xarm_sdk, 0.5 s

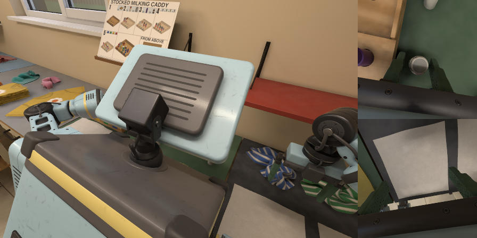R 373 -327 204, 0 0 -100, 0 -100 0, 110. L 539 383 46, 51 -1 -86, -1 -100 0, 45. Base. Camera -35 -173 607, 72 39 -57, 50 -86 5
right.set_servo_cartesian([372.9, -327.4, 203.8, -180.0, -0.1, 0.0])
right.set_gripper_position(850)
left.set_servo_cartesian([539.4, 383.3, 46.1, 179.7, -30.7, -0.3])
left.set_gripper_position(345)
base.move(0.0, 0.0, 0.0)

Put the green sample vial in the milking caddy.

right.set_servo_cartesian([372.9, -327.4, 203.6, -180.0, 0.0, 0.0])
left.set_servo_cartesian([539.3, 383.4, 46.5, 179.8, -30.7, -0.3])
left.set_gripper_position(0)
